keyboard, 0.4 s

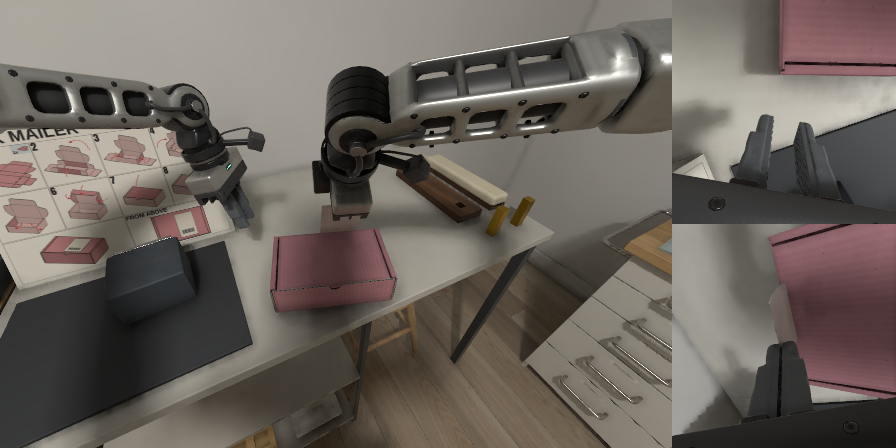R 8 261 363, -6 86 50, 11 50 -86, 0. L -178 322 407, 24 97 -1, -8 1 -100, 19. Base. Head 0 40. Camera 1226, 0 64 77, 100 0 0

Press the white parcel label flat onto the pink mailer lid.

R> a7 f20 w1 i1 x1
